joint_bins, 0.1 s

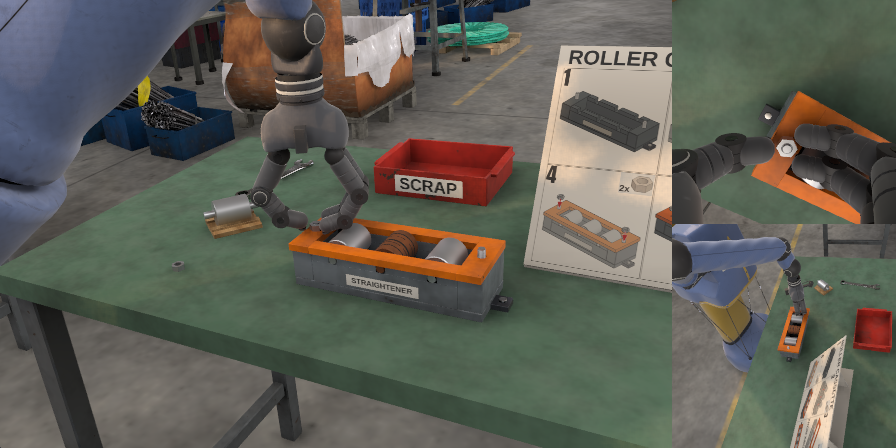R joints 135 26 -127 124 -56 25 -128, 618 -93 920, 0 0 -100, 65 -76 0, 16, tips 0 -20 159, 15 19 161, -15 18 160. Torso joints 514. Base. Camera 63 -713 1306, 63 65 -42, 69 -72 -8

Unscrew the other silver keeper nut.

126 129 131 128 125 127 164 28 128 128 128 128 128 128 128 128 128 128 128 128 128
